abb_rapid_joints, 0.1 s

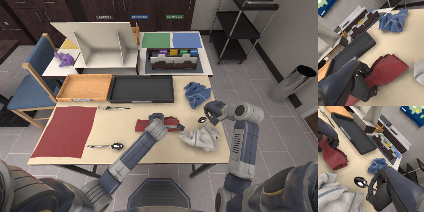R joints 56 6 -38 107 25 -81 -34, 442 -249 97, 0 0 -100, 94 35 0, 0, tips 18 38 107, 19 51 108, 7 45 64, -10 42 57, -22 41 52. L joints -24 6 -18 89 -24 -68 47, 430 -5 16, -1 0 -100, -100 -1 1, 31, tips 16 -27 123, 21 -71 125, 4 -74 124, -12 -74 122, -28 -75 109. Torso joints 708. Base. Head 0 56. Camera 104 -1 707, 56 0 -83, 0 -100 0
T_ROB_R: MoveAbsJ [55.6,5.8,-38.4,106.8,24.9,-80.8,-33.9], vmax, fine, tool0;
T_ROB_R: g_MoveTo 0.0;
T_ROB_R: Set_thumb [17.6,38.2,106.8];
T_ROB_R: Set_index [19.1,51.5,108.2];
T_ROB_R: Set_middle [6.6,44.6,64.4];
T_ROB_R: Set_ring [-10.5,42.5,57.0];
T_ROB_R: Set_little [-22.0,40.9,51.8];
T_ROB_L: MoveAbsJ [-23.9,6.4,-18.1,88.9,-23.8,-68.3,46.6], vmax, fine, tool0;
T_ROB_L: g_MoveTo 30.8;
T_ROB_L: Set_thumb [15.7,-26.9,122.9];
T_ROB_L: Set_index [20.9,-71.2,124.7];
T_ROB_L: Set_middle [4.2,-74.1,124.4];
T_ROB_L: Set_ring [-12.5,-73.6,121.5];
T_ROB_L: Set_little [-27.7,-75.3,109.2];
Set_torso [707.7];
Set_base [0.0,0.0,0.0];
Set_head [0.0,56.1];

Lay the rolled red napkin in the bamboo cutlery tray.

T_ROB_R: Set_thumb [18.7,42.8,104.4];
T_ROB_R: Set_index [19.6,49.3,107.1];
T_ROB_R: Set_middle [6.6,44.7,64.3];
T_ROB_R: Set_ring [-10.7,42.7,56.9];
T_ROB_R: Set_little [-21.7,40.8,51.7];
T_ROB_L: g_MoveTo 14.5;
T_ROB_L: Set_thumb [16.2,-36.9,120.5];
T_ROB_L: Set_index [20.9,-63.2,123.3];
T_ROB_L: Set_middle [4.2,-67.6,124.0];
T_ROB_L: Set_ring [-12.5,-67.4,121.5];
T_ROB_L: Set_little [-27.7,-69.1,109.2];
